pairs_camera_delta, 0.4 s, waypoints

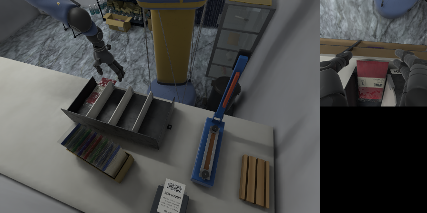R -294 -190 971, 3 55 84, 95 25 -21, 114, tips 0 -69 177, 15 67 178, -15 68 178. Base. Camera 756, -5 -54 -84

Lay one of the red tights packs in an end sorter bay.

position x=-47 y=-36 z=+20 rotation rx=+0.7 ry=+0.2 rz=+0.4 grip=+1 thumb thumb_x=+0 thumb_y=+0 thumb_z=+0 index index_x=+0 index_y=+1 index_z=+0 middle middle_x=+0 middle_y=+0 middle_z=+0 | base forward=+0 left=+0 turn_left=+0.0
